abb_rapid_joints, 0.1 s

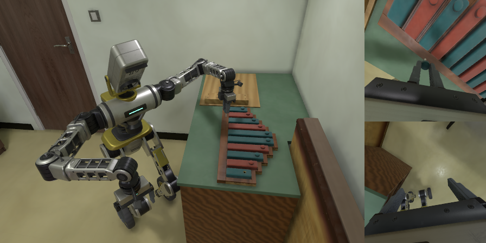R joints 101 42 -91 85 -82 97 -137, 502 -229 899, 0 0 -100, 0 -100 0, 110. L joints 75 103 -60 119 -79 102 87, 276 451 902, 0 0 -100, 94 -35 0, 21. Torso joints 271. Base. Camera 1030 -365 1652, -66 45 -60, 61 79 -7
T_ROB_R: MoveAbsJ [101.1,42.3,-91.0,84.7,-82.4,97.2,-137.3], vmax, fine, tool0;
T_ROB_R: g_MoveTo 110.0;
T_ROB_L: MoveAbsJ [74.7,103.3,-59.5,118.6,-79.3,102.1,87.0], vmax, fine, tool0;
T_ROB_L: g_MoveTo 20.8;
Set_torso [271.0];
Set_base [0.0,0.0,0.0];

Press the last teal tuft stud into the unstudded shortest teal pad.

T_ROB_L: MoveAbsJ [74.5,91.2,-57.3,115.1,-82.3,105.3,95.1], vmax, fine, tool0;
T_ROB_L: g_MoveTo 0.0;
Set_base [-0.3,0.0,0.0];
